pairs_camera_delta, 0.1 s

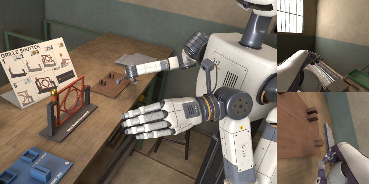R -31 -79 1624, 33 51 79, -44 -66 61, 7, tips 18 31 107, 18 61 109, 7 45 63, -10 42 56, -22 41 51. L 3 60 570, -85 28 44, 47 5 88, 96, tips 15 12 123, 21 -106 124, 4 -106 125, -13 -107 122, -28 -104 102. Camera 811, 14 -85 -51

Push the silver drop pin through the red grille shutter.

R: position x=-12 y=-12 z=-30 rotation rx=+2.8 ry=-6.7 rz=+6.3 grip=-7 thumb thumb_x=+0 thumb_y=+7 thumb_z=-3 index index_x=+2 index_y=-10 index_z=-5 middle middle_x=+0 middle_y=+0 middle_z=+0 ring ring_x=+0 ring_y=+0 ring_z=+0 little little_x=+1 little_y=-1 little_z=+1 | L: position x=+0 y=+0 z=+0
